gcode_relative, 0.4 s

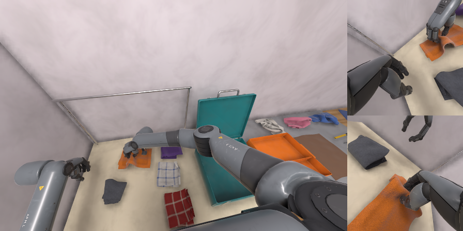R 513 184 48, 0 2 -100, 7 100 2, 8, tips 18 39 122, 25 64 124, 6 63 124, -14 58 121. L 407 393 141, -20 0 -98, -98 -1 20, 30, tips 17 -24 123, 26 -70 125, 6 -70 124, -15 -70 121. Base. Head -10 45. Camera 130 -14 757, 70 -12 -71, -17 -98 0

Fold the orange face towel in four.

T1 G91 G1 X0.7 Y2.1 Z27.9 A1.0 B0.2 C0.0 S0.3
